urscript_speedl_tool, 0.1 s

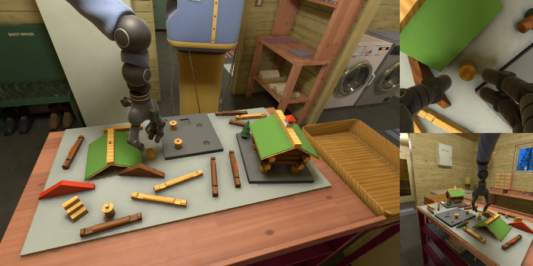R -162 513 538, 0 100 0, 52 0 86, 42, tips 0 -33 177, 15 31 179, -15 31 178. Base. Camera 617, 3 65 76, 100 -5 0

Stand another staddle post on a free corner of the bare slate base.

speedl(in_tool([-0.001, 0.001, 0.008, 0.00, 0.00, 0.00]), a=5)
rq_move(185)
set_thumb([0.000, 0.000, 0.000])
set_index([0.000, 0.000, 0.000])
set_middle([0.000, 0.000, 0.000])
set_base([0.000, 0.000, 0.00])
